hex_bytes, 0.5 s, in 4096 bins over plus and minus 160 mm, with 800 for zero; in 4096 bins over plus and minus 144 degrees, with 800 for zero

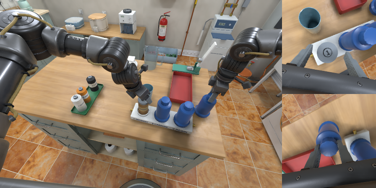R 358 479 400, 0 100 0, -41 0 -91, 41. L 13 463 389, 32 91 28, 64 0 -77, 80. Base. Head 5 49. Camera 636, 0 75 66, 100 0 0

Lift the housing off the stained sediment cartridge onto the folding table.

806800879800800800BB37F97F580080080080045D800800800800800
